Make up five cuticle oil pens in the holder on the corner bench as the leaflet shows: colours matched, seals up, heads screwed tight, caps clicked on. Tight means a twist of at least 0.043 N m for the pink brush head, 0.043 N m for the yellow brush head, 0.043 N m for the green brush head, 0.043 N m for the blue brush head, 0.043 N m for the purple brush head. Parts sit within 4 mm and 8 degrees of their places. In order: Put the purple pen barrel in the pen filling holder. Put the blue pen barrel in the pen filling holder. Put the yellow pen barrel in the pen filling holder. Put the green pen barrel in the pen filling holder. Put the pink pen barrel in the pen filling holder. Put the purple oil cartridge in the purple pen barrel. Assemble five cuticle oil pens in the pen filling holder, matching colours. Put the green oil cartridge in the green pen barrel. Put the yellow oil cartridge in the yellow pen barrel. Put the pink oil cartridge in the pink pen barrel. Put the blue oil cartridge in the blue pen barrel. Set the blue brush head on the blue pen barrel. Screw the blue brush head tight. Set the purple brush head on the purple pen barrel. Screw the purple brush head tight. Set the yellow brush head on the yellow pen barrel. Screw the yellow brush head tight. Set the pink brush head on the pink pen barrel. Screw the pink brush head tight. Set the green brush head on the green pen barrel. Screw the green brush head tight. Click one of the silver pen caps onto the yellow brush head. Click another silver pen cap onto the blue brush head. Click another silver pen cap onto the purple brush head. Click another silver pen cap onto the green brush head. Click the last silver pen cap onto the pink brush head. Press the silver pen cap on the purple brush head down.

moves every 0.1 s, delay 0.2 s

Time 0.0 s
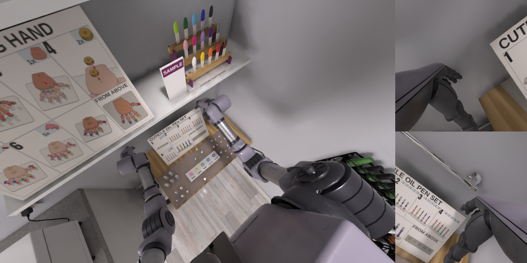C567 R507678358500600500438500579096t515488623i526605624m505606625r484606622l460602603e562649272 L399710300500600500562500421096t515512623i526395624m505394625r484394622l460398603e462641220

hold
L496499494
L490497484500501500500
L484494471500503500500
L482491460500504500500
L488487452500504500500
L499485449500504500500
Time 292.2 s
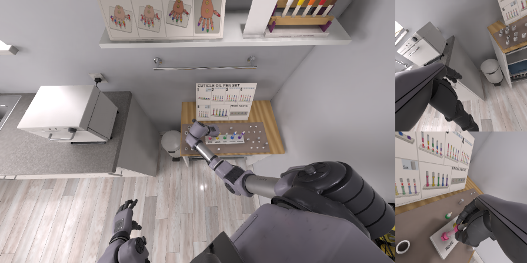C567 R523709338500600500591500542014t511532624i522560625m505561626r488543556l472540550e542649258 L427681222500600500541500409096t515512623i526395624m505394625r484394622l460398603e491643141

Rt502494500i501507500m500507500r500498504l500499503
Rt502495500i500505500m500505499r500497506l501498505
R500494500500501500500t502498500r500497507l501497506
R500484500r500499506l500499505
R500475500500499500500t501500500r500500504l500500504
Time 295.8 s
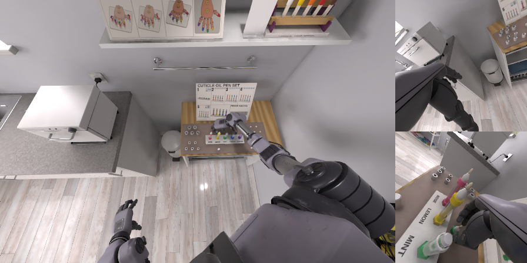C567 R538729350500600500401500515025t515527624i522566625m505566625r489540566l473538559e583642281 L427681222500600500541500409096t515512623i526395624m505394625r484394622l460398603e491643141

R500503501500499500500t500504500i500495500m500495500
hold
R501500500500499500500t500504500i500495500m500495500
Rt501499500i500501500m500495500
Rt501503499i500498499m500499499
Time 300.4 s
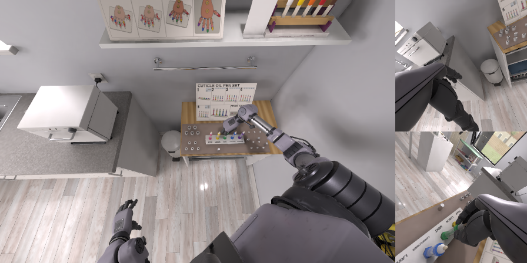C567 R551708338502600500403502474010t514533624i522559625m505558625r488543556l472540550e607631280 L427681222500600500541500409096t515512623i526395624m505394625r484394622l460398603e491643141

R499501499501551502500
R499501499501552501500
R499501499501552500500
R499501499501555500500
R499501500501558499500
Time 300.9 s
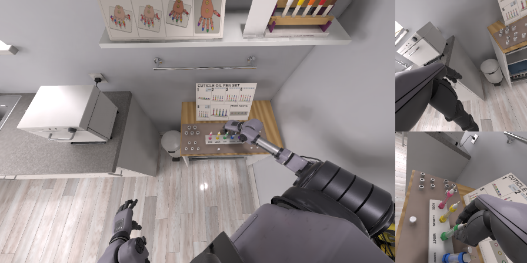C567 R551708338500600499425501566010t514533624i522559625m505558625r488543556l472540550e613634259 L427681222500600500541500409096t515512623i526395624m505394625r484394622l460398603e491643141

R499501500501560499500
R499501500501562499500
R499501500501561499500
R499501501500563499500
R499501501500562499500
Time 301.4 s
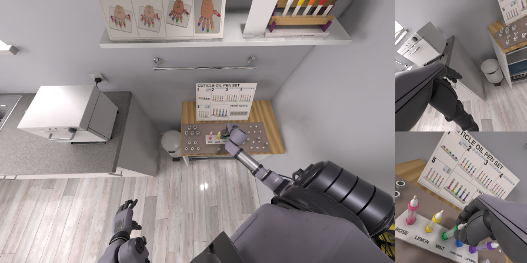C567 R551708338499600499519501598010t515533624i522559625m505558625r488543556l472540550e589647244 L427681222500600500541500409096t515512623i526395624m505394625r484394622l460398603e491643142

R500501500499559498500t502510497i500494498m500496498
R500501500499553498500t500503499i500498499m500499499
R500500500499540498500t500499500i500501500m500501500
R500500499499522499500
Rt501500500i500501500m500501500
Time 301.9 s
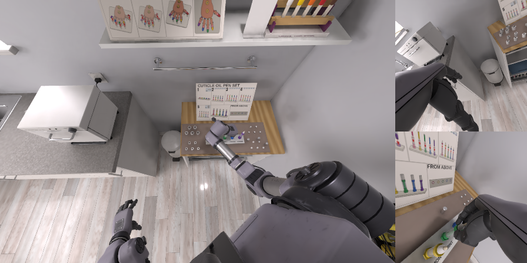C567 R551708338499600501595501530011t514533624i522559625m505558625r488543556l472540550e565651258 L427681222500600500541500409096t515512623i526395624m505394625r484394622l460398603e491643141

Rt501499500i500501500m500501500
Rt500497500i500504500m500504500
R500500501500501500500t500494500i501507500m500506500r500499503l500499503
Rt500496500i500505500r500498506l501498505
R500500500500492500500t501498500r500497507l501498506
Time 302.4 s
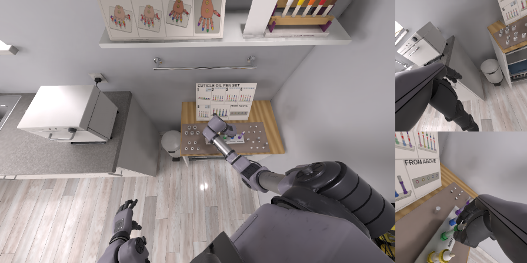C567 R551708338500600500599500511016t515530624i522562625m505561625r488543556l472540550e561651262 L427681222500600500541500409096t515512623i526395624m505394625r484394622l460398603e491643141

R500500499500476500500r500498506l500499505
R500501499500460500500r500499504l500499504
R501501499500448500500
R501500499501441500500
R501500499501439500500r500500501
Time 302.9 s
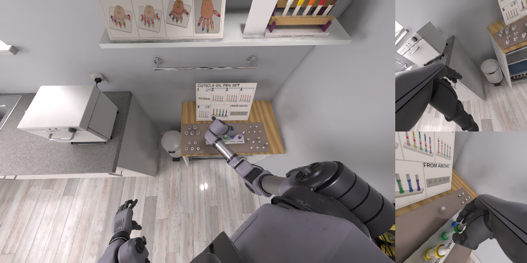C567 R551708338500600499592500540025t515527624i522567625m505566625r489540564l473538558e566651256 L427681222500600500541500409096t515512623i526395624m505394625r484394622l460398603e491643141

R500500499501438501500
R500499500500438501500
R500499500500439501500
R500499500500440501500
R501499500500441502500
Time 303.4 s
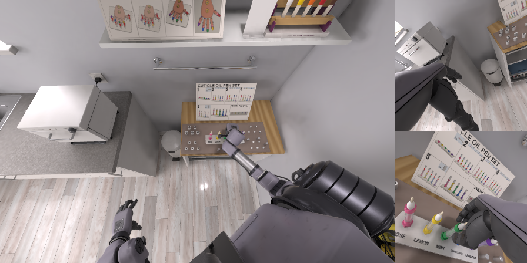C567 R551708338501600499506501600025t515527624i522567625m505566625r489540566l473537559e592647245 L427681222500600500541500409096t515512623i526395624m505394625r484394622l460398603e491643141

R501499500500445502500
R501499500500448501500
R500499500499449501500
R500499501499449501500
R500498502499446501500
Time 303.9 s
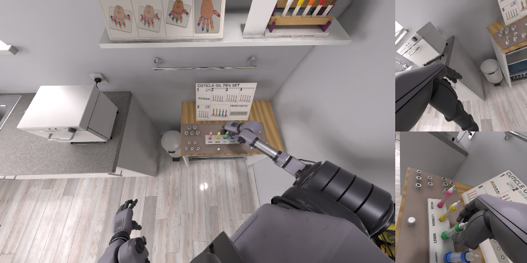C567 R551709337502600500417501556025t515527624i522567625m505566625r489540566l473537559e613633261 L427681222500600500541500409096t515512623i526395624m505394625r484394622l460398603e491643141

R499498501498443501500
R499498501498439501500
R499499501499438501500
R499499500499444500500t500504500i500496500m500497500
R499499499498454499500t500505500i500495500m500496500
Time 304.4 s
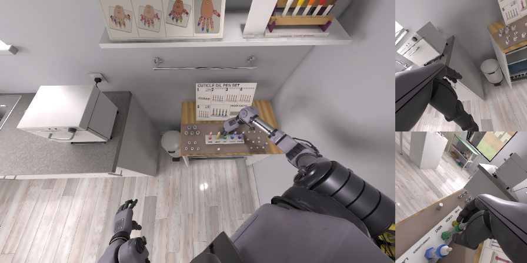C567 R552708338500600501409501460025t515527624i522567625m505566625r489540566l473537559e604633282 L427681222500600500541500409096t515512623i526395624m505394625r484394622l460398603e491643142

R499499500498469499500i500495500m500496500
R499499500499486499500t500504500i499495500m500496500
Rt500504500i499495500m500496500
Rt500504500i499494500m500496500
Rt500499500i500499500m500496501
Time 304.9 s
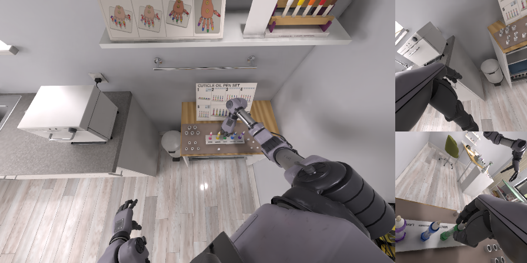C567 R551708338499600500456500410015t515531624i522561626m505562625r489540566l473537559e584638289 L427681222500600500541500409096t515512623i526395624m505394625r484394622l460398603e491643142

R500500500500501499500t500504499i500497499m500499500
R500500500500503500500t501511497i500494498m500498498r500500498l500501499
R500501500500512500500t502517495i499492497m500496497r500500497l500500497
R501501500500525500500t501513496i499493498m500496498
R501500499500540500500i499493497r500500497l500500498
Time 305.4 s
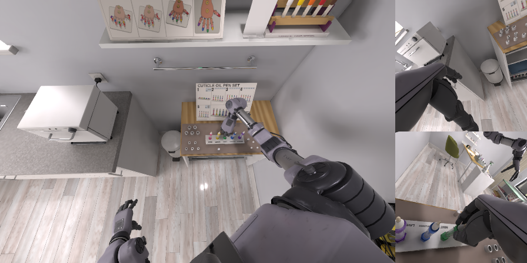C567 R551708338500600500454500411012t515532625i521559626m505559625r489540566l473537559e584638289 L427681222500600500541500409096t515512623i526395624m505394625r484394622l460398603e491643141

R501501499500553500500t502513496i499492497m500495498r500500497l500500498
R501501499500559501500t502515495i499491497m500494497l500500498
R500500499501562501500r500500497l500500498
R500500499501559501500l500501498
R499500499501554502500t503515495i499490497r500501497l500501498
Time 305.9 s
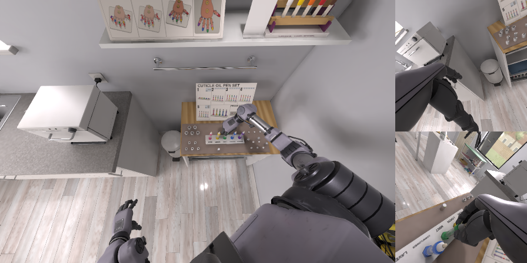C567 R552708338501600500406501467010t514533624i521559626m505559625r489540561l473537555e605632281 L427681222500600500541500409096t515512623i526395624m505394625r484394622l460398603e491643141

R499500499501552501500
R499501499501551501500
R498501499502551500500r500501499l500501499
R499501500501554500500
R499501500501556499500
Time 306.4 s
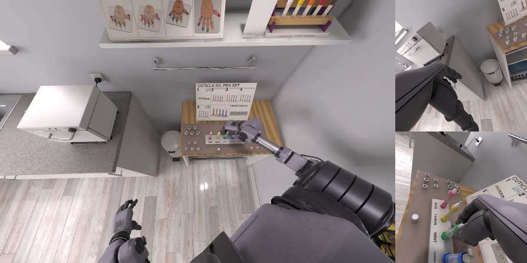C567 R551708338500600498421501561010t515534624i521559626m505559624r488541557l473538553e613634260 L427681222500600500541500409096t515512623i526395624m505394625r484394622l460398603e491643141

R499501501501559499500t502515495r500501499l500501499
R499501500501562499500
R499500500501563499500
R500501500500561498500
R499501501500562498500
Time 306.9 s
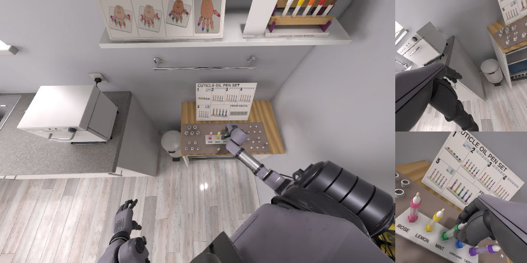C567 R551709338498600499514501599010t515534624i521559626m505559624r488542556l472540551e591647245 L427681222500600500541500409096t515512623i526395624m505394625r484394622l460398603e491643142

R499501500500562498500t502514496i499491497m500495498
R500500500500554498500t501506498i500496498m500498499
R500500500499544499500t500499500i500501500m500501500
R500500500499527499500
R500500500499512499500i500501500m500501500
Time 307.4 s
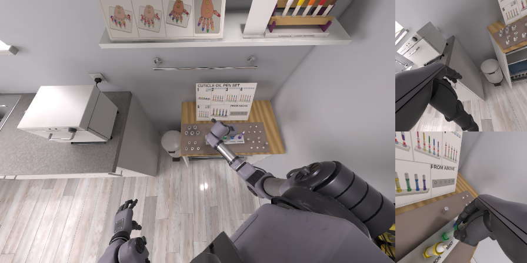C567 R551709338499600501594500534011t515533624i521559626m505559624r488542556l472540551e565651257 L427681222500600500541500409096t515512623i526395624m505394625r484394622l460398603e491643142

Rt501500500i500501500m500501500
Rt500498500i500502500m500502500
Rt500494500i501507500m500506500r500499502l500499501
Rr500499505l500499504
R500500500500496500500t500497500i500504500r500499505l500499504
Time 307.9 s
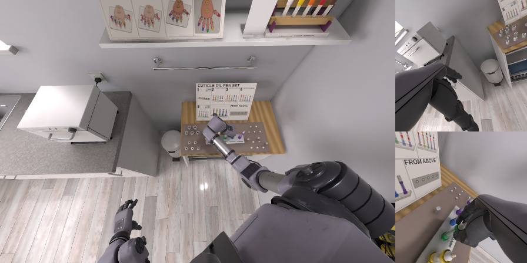C567 R551709338500600500599500510015t515531624i522562626m505561625r488542556l472540551e561650262 L427681222500600500541500409096t515512623i526395624m505394625r484394622l460398603e491643141

R500500500500483500500m500501501r500499506l500499505
R500500499500467500500t500501500r500499505l500499504
R500501498500453500500i500499499r500499504l500499504
R500500499500443500500
R501500499500439500500r500500501
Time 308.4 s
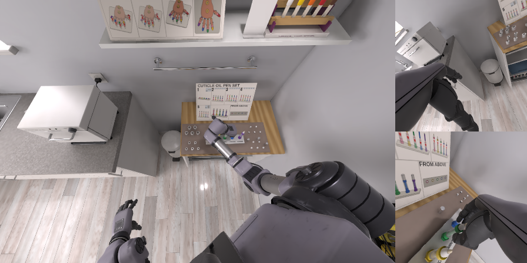C567 R551709338500600500594500534025t515527624i522567626m505566625r489540563l473538557e565651257 L427681222500600500541500409096t515512623i526395624m505394625r484394622l460398603e491643141

R501499500501439501500
R500499499501437501500
R500499499501438501500
R500499500500439501500
R501499500500441501500
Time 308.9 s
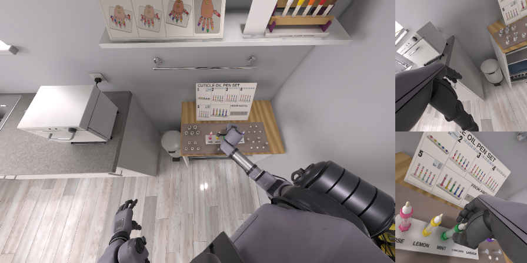C567 R551709338501600499515501599024t515527624i522566625m505566626r489540566l473538559e589648244 L427681222500600500541500409096t515512623i526395624m505394625r484394622l460398603e491643141

R501498500500445502500
R501499500499448502500
R500499501499448501500
R500498502499449501500
R500498501499447501500
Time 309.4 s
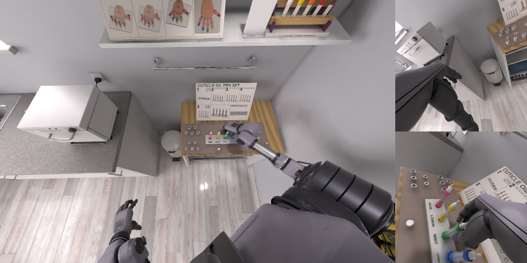C567 R551709337501600500422501562024t515527624i522566625m505566626r489540566l473538559e612634259 L427681222500600500541500409096t515512623i526395624m505394625r484394622l460398603e491643141

R500498501499443501500
R499498501499440501500
R498499500498438501500
R499499500498441500500t500502500i500499501m500497500
R499498500498449500500t500505500i500497500m500494500
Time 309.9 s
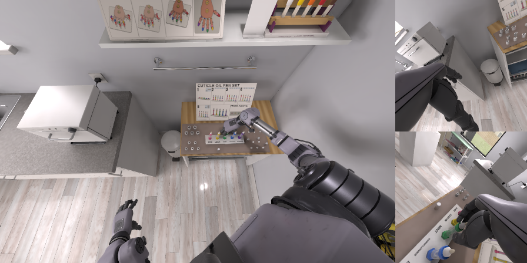C567 R552709338501600502405501468024t515527624i522566625m505566626r489540566l473538559e606632280 L427681222500600500541500409096t515512623i526395624m505394625r484394622l460398603e491643142

R499498500499462499500i500495500
R499499500499479499500t500505500i499494500m500494500
Rt500504500m500494500
Rt500499500i500495500m500497500
R500500500500500499500t500505498i500498499m500498498
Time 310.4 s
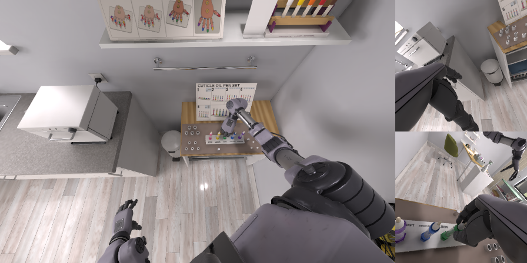C567 R551708338499600500455500411015t515532624i522562625m505560626r489540566l473538559e584638289 L427681222500600500541500409096t515512623i526395624m505394625r484394622l460398603e491643142

Rt501512496i500496498m500496497r500500498l500500498
R500500500t502518494i500494497m500494496r500500497
Rm500493497l500500497
Ri499492497r500500497
R500500500500501500500t502514496r500500497l500500498
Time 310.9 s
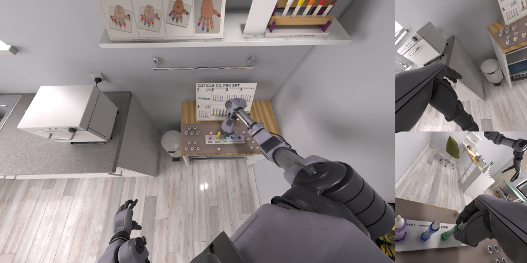C567 R551708338500600500456500410011t515534624i522560625m505558625r489540564l473538558e583638289 L427681222500600500541500409096t515512623i526395624m505394625r484394622l460398603e491643141

R500500500500503500500l500500498
R500500500500514500500r500501497l500500498
R501500500500527500500
R502500499500542500500r500501497l500501498
R501500499500553500500
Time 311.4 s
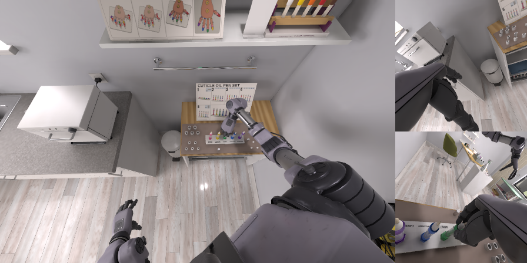C567 R551708338500600500449500414010t515534624i522560625m505558625r489541560l473538554e585637289 L427681222500600500541500409096t515512623i526395624m505394625r484394622l460398603e491643141

R500501499500560501500
R500501499501560501500r500501499l500501498
R499500499501559501500
R499500498501554502500
R499500499501552502500
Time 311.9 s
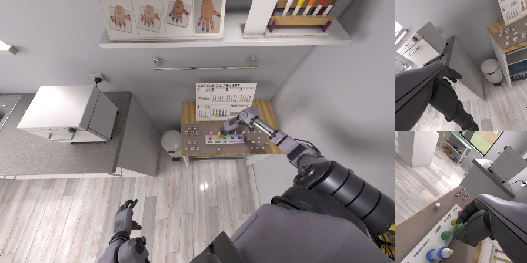C567 R552709338502600499400502491010t515534624i522560625m505558625r488542557l473539552e610631277 L427681222500600500541500409096t515512623i526395624m505394625r484394622l460398603e491643141

R499500499501552501500
R498500499501551500500
R498501499501553500500
R499501500502557499500
R499500500501560499500
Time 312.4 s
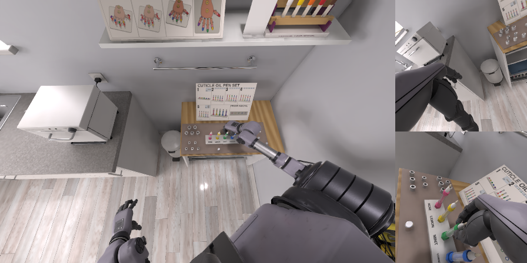C567 R551709338500600498436501577010t515534624i522560625m505558625r488542556l472539551e610637255 L427681222500600500541500409096t515512623i526395624m505394625r484394622l460398603e491643141

R499500500501561499500
R499501501501562499500
R499500501501562499500
R499500501500562498500
R499500501499561498500t501513496i500494498m500495498l500501500
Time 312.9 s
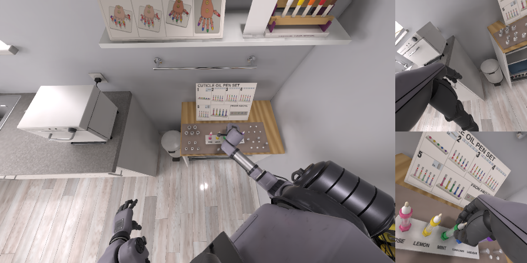C567 R551709338499600499537501593010t515534624i522560625m505558625r488542556l472539551e584649245 L427681222500600500541500409096t515512623i526395624m505394625r484394622l460398603e491643142

R499500501499554499500t500505498i500497499m500498499
R500500500500543499500t500499500i500501500m500501500l500499500
R501500499499526498500l500499500
R500500499499511499500i500501500
Rt501500500i500501500m500501500
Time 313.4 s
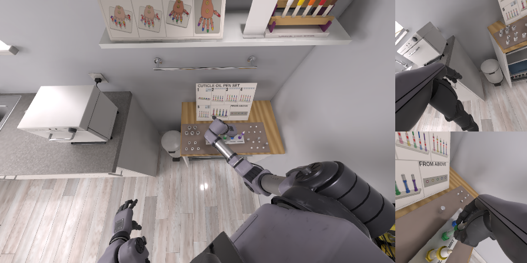C567 R551709338499600501598501520012t515532624i522561625m505559625r488542556l472540551e563651260 L427681222500600500541500409096t515512623i526395624m505394625r484394622l460398603e491643141

R500500500t501498500i500502500m500502500
Rt500495500i501505500m500507500r500499502l500500502
Rt500495500r500499505l500499504
R500500500500494500500t500497500r500499505l501498505
R500500500500480500500r500499506l500499505
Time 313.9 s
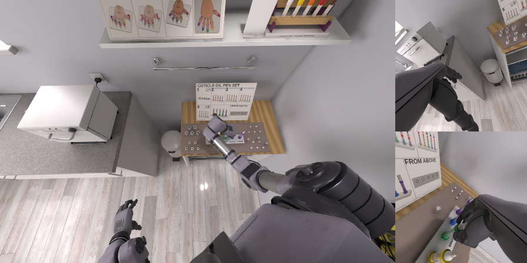C567 R551709338500600500599500511018t515530624i522564625m505562625r488542557l472539551e561650262 L427681222500600500541500409096t515512623i526395624m505394625r484394622l460398603e491643141

R500501499500464500500r500499505l500500504
R500501498500450500500l500500503
R500500499500442500500
R501499499501439500500r500500501
R501499500501438501500
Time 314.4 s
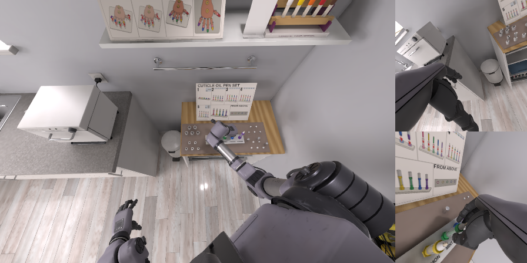C567 R551709338500600499584501555025t515527624i522567625m505567625r489540565l473538558e569651253 L427681222500600500541500409096t515512623i526395624m505394625r484394622l460398603e491643141

R501500499500438501500
R500499500500438501500
R500499500501441501500
R500499500501445502500
R501499500500446502500
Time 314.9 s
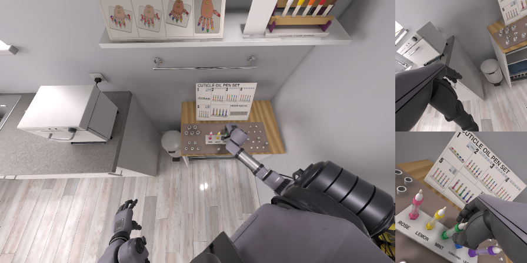C567 R551709338501600499487501599025t515527624i522567625m505567625r489540566l473538559e596645246 L427681222500600500541500409096t515512623i526395624m505394625r484394622l460398603e491643141

R501498500499447501500
R501498501499448501500
R500499501499448501500
R500499501499447501500
R499498500499444501500
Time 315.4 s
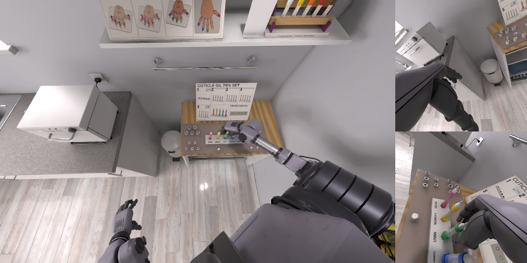C567 R551709338501600500411501546025t515527624i522567625m505567625r489540566l473538559e614632264 L427681222500600500541500409096t515512623i526395624m505394625r484394622l460398603e491643141

R499498500499439501500
R499498501498439500500
R499499501498442500500t500502500i500498500m500497500
R498499500498450500500t500505500i500496500m500495500
R499499499499463499500
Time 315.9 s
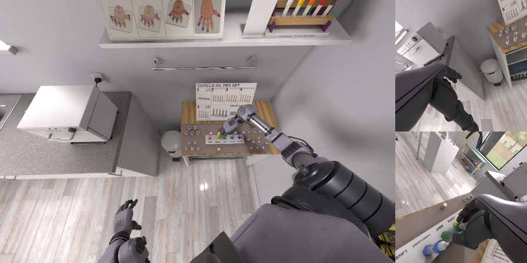C567 R552709338500600501416501446025t515527624i522567625m505567625r489540566l473538559e599634283 L427681222500600500541500409096t515512623i526395624m505394625r484394622l460398603e491643142

R500499499499480499500t500504500i500496500m500495500
Rt500504500i500496500m500495500
R500500500t500504500i500496500m500495500
Rt500499500i500496500m500499500
Rt500503499i500499500m500498499
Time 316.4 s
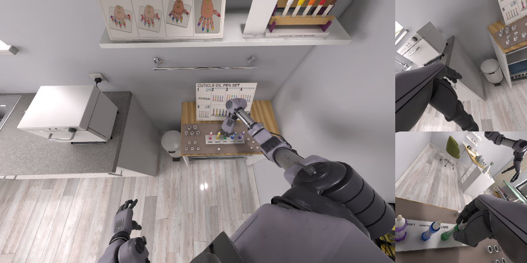C567 R552709338499600500456500410014t515532624i522562625m505560625r489540566l473538559e583638289 L427681222500600500541500409096t515512623i526395624m505394625r484394622l460398603e491643142

Rt501510497i500497499m500496498r500500498l500500499
R500500500500502500500t501516495i500496498m500494497r500500497l500500497
R500500500500505500500i500495498
R501500500500516500500t501513496i500494498m500493497r500500497
R501500500500529500500r500500497l500500498
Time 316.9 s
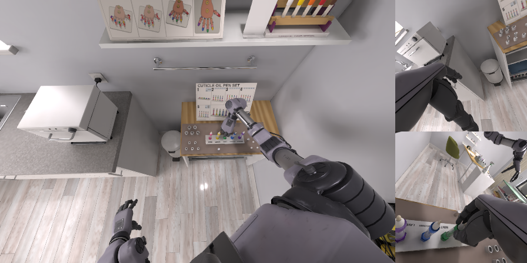C567 R551709338500600500455500411011t515533624i522560625m505559625r489540564l473538558e583638289 L427681222500600500541500409096t515512623i526395624m505394625r484394622l460398603e491643141

R501500500500544500500i499493498m500492497l500500498
R500500500500556500500t502515496r500500497l500500498
R500500499500560500500l500501498
R500500499501561501500t502515495r500501497l500501498
R500501498501558502500l500501498
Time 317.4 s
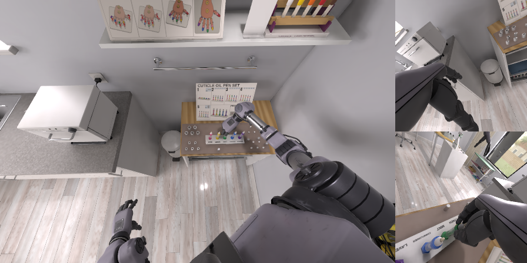C567 R551709338501600500412501453011t515534624i522560625m505558625r489540560l473538554e600634283 L427681222500600500541500409096t515512623i526395624m505394625r484394622l460398603e491643141

R500501499501554502500
R499500499501552501500m500492496r500501499l500501499
R498500499501552500500
R498501499502551500500
R499501500502555500500
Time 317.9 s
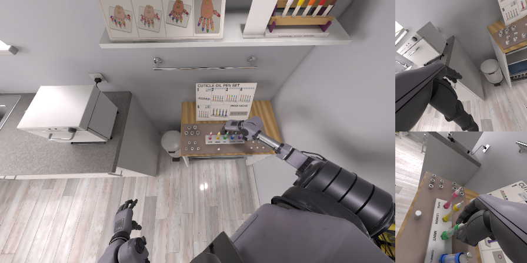C567 R552709338500600498414501552010t515534624i522560625m505559625r488542557l473539552e614632263 L427681222500600500541500409096t515512623i526395624m505394625r484394622l460398603e491643141

R499500500501557499500
R499501500501561499500
R499501500501562499500
R499501501501561499500
R499500501500563499500
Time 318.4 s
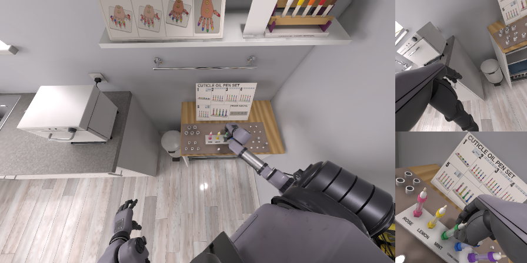C567 R551709338499600499498501600010t515534624i522560625m505558625r488542556l472539552e594645245 L427681222500600500541500409096t515512623i526395624m505394625r484394622l460398603e491643142

R499500500500562499500
R500500500500561498500t501511497i500494498m500494498r500501499l500501499
R500500500499551498500t500504499i500498499m500498499r500501500l500501500
R500500500499541499500t500499500i500501500m500501500r500499500l500499500
R500500500499523499500r500499501l500499501
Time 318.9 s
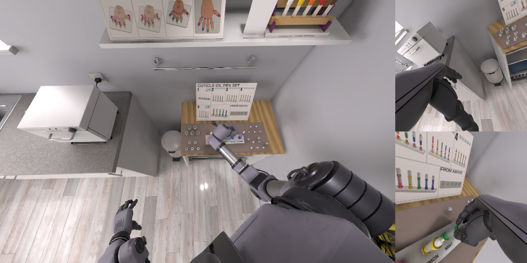C567 R551709338499600501588501547010t515534624i522560625m505558625r488542556l472540551e568651254 L427681222500600500541500409096t515512623i526395624m505394625r484394622l460398603e491643142

Ri500501500m500501500
Rt501500500i500501500
Rt501497500i500503500m500503500
Rt500494500i500505500m500506500r500499502l500499502
Rt500495500r500499505l500499504
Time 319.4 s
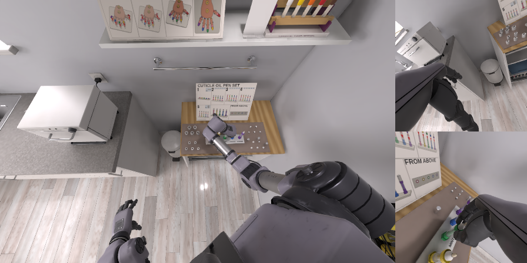C567 R551709338500600500599500510014t515532624i522562625m505561625r488542557l472539552e561650262 L427681222500600500541500409096t515512623i526395624m505394625r484394622l460398603e491643141

R500500500500493500500t500498500r500498506l500499505
R500500500500478500500r500499506l500499505
R500501499500462500500
R501501498500450500500r500500503l500500502
R500500499500442500500
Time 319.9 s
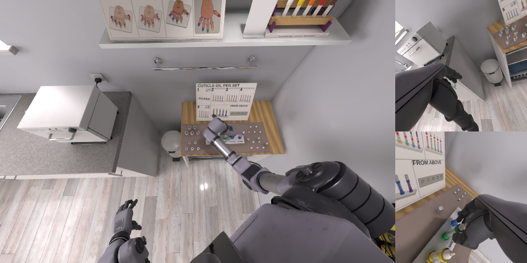C567 R551709338500600500597500524025t515527624i522567625m505566625r489540563l473538557e563651259 L427681222500600500541500409096t515512623i526395624m505394625r484394622l460398603e491643141

R500499499501439501500
R500499500501438501500
R501499499501438501500
R501499500500440501500
R501499500500441501500
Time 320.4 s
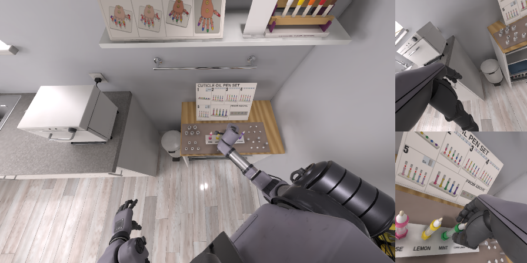C567 R551709338501600499530501596024t515527624i522567625m505566625r489540566l473538559e585649245 L427681221500600500541500409096t515512623i526395624m505394625r484394622l460398603e491643141

R500499500500443502500
R500498500500446502500
R501498500500448501500
R500499501500448501500
R500499501499448501500
